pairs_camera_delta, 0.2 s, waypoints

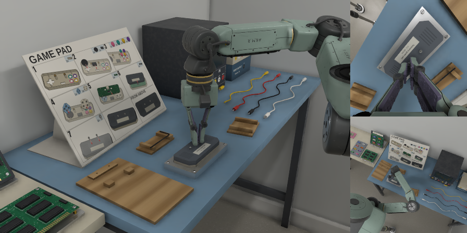R 59 51 955, 0 91 41, -99 5 -11, 5. Base. Camera 487, 0 -91 -41

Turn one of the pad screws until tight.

position x=+3 y=+0 z=-1 rotation rx=-0.1 ry=+27.2 rz=+12.7 grip=-5 | base forward=+0 left=+0 turn_left=+0.0
